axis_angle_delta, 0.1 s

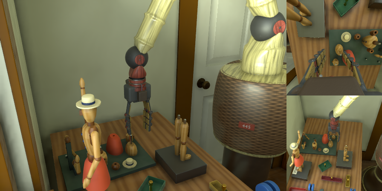R 453 -360 127, 1 0 -100, 87 -49 1, 64. Base. Camera 1137 104 577, -79 -50 -36, -54 84 -1

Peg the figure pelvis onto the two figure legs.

position: 0.5 -0.8 0.1; rotation: 0.04 0.05 1.00 1.0; gripper: 5.3
base: 0.0 0.0 0.0
